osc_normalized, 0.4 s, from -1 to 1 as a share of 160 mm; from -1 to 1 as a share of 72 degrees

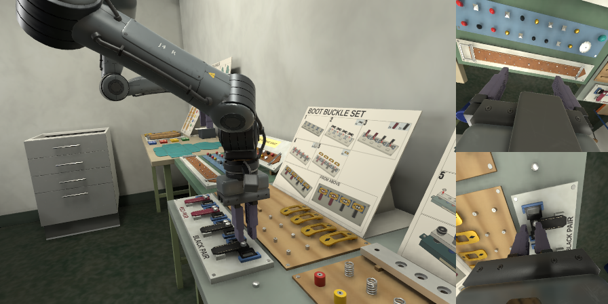R 225 -424 848, 0 -1 -100, -100 1 0, 17. L 350 303 1002, 0 0 -100, 0 -100 0, 94. Base. Camera 28 -943 1130, 31 93 -20, 94 -33 -7

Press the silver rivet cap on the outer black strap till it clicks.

[0.013, -0.004, -0.045, 0.002, -0.002, 0.000, 0.64, 0.000, 0.000, 0.000, 0.000, 0.000, 0.000, -1.00, 0.000, 0.000, 0.000]
